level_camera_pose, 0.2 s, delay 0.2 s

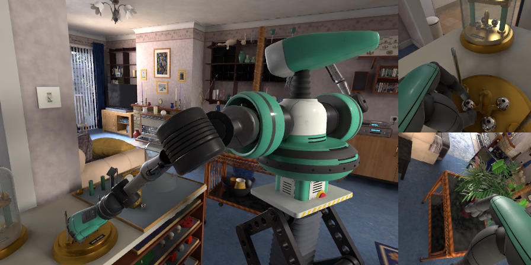R 534 0 1240, 1 100 1, -47 0 88, 96, tips 15 -12 123, 21 106 124, 4 106 125, -13 107 122, -28 104 102. L -340 464 590, -28 86 42, 85 3 52, 9, tips 15 -30 124, 16 -62 126, 7 -45 62, -10 -43 56, -22 -42 51. Base. Camera 1332, 1 22 97, 100 -4 0
R634500560501600501453500588096t500500500i500500500m500500500r500500500l500500500 L415616398472586542585503552009t500500500i500500500m500500500r500500500l500500500 B500500500

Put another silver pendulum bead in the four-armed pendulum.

L415616398472586542585503552015t500505500i500495500m500500501r500501500
